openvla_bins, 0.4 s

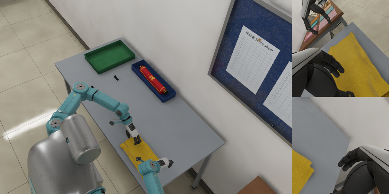R 92 407 1541, 4 59 80, 83 -47 31, 69, tips 15 5 124, 21 89 126, 4 89 126. L -84 268 1700, -3 64 76, -72 -55 43, 46, tips 15 -16 124, 21 -77 125, 4 -77 125. Base. Camera 2324, 5 -64 -77

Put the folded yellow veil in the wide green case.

137 127 123 128 128 128 184 128 128 128 128 128 128 128 128 128 132 127 128 126 150 158 123 128 128 128 128 128 128 128 128 128 128 128 128
